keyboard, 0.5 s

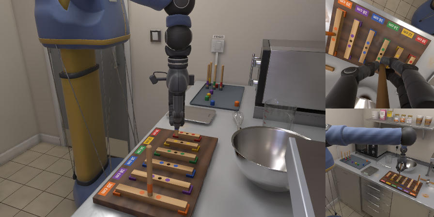R 47 335 715, 1 100 -2, 1 2 100, 0, tips 0 -10 176, 15 12 178, -15 6 177. Base. Camera 498, 0 38 93, 100 0 0

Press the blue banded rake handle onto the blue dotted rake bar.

> a25 f46 s64
